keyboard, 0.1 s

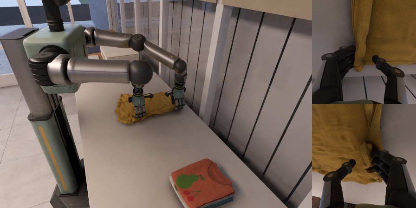R -109 715 988, -7 99 15, 39 17 -90, 41, tips 0 -30 145, 23 28 146, 0 29 147, -23 28 146. L 137 722 1081, -6 99 12, -41 -14 90, 41, tips 0 30 145, 23 -28 146, 0 -29 146, -23 -28 146. Base. Camera 754, 0 55 83, 100 -1 0

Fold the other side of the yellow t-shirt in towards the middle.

R> w1 L> a1 w1
